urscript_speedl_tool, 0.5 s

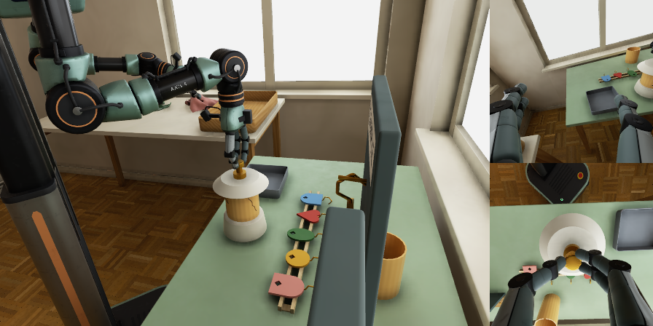R -48 357 735, 0 100 0, 29 0 96, 15, tips 0 -16 145, 12 14 145, -12 18 146. L -160 254 1164, 91 32 -25, -35 29 -89, 126, tips 0 75 145, 12 -74 147, -12 -74 147. Base. Camera 578, -4 45 89, 100 8 0

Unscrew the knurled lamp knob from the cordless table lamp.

speedl(in_tool([-0.002, 0.001, 0.002, 0.01, 0.00, -2.02]), a=5) # right
rq_move(254) # right
set_thumb([0.000, 0.000, 0.000]) # right
set_index([0.000, 0.000, 0.000]) # right
set_middle([0.000, 0.000, 0.000]) # right
speedl(in_tool([0.000, 0.000, 0.000, 0.00, 0.00, 0.00]), a=5) # left
rq_move(0) # left
set_thumb([0.000, 0.000, 0.000]) # left
set_index([0.000, 0.000, 0.000]) # left
set_middle([0.000, 0.000, 0.000]) # left
set_base([0.000, 0.000, 0.000])
